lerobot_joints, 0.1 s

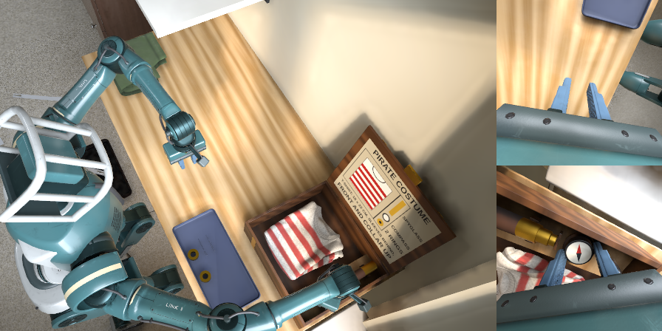R joints 103 49 -112 46 -75 87 47, 563 -491 66, 0 0 -100, -78 -63 0, 46. L joints 114 21 -93 104 -68 90 -8, 381 28 163, 1 0 -100, -100 1 -1, 28. Torso joints 250. Base. Camera 221 -516 1284, 25 36 -90, 87 -48 5
{"right_j1.pos": 102.5, "right_j2.pos": 48.5, "right_j3.pos": -111.9, "right_j4.pos": 46.0, "right_j5.pos": -75.3, "right_j6.pos": 86.8, "right_j7.pos": 46.6, "right_grip.pos": 42, "left_j1.pos": 114.0, "left_j2.pos": 21.4, "left_j3.pos": -93.3, "left_j4.pos": 104.4, "left_j5.pos": -67.5, "left_j6.pos": 89.6, "left_j7.pos": -8.0, "left_grip.pos": 25, "t1.pos": 249.7, "forward.pos": 0.0, "left.pos": 0.0, "turn_left.pos": 0.0}

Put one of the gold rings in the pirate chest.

{"right_j1.pos": 103.7, "right_j2.pos": 48.4, "right_j3.pos": -111.8, "right_j4.pos": 45.8, "right_j5.pos": -75.4, "right_j6.pos": 88.2, "right_j7.pos": 46.6, "right_grip.pos": 42, "left_j1.pos": 114.0, "left_j2.pos": 21.4, "left_j3.pos": -93.3, "left_j4.pos": 104.5, "left_j5.pos": -67.5, "left_j6.pos": 89.6, "left_j7.pos": -8.0, "left_grip.pos": 25, "t1.pos": 249.8, "forward.pos": 0.0, "left.pos": 0.0, "turn_left.pos": 0.0}
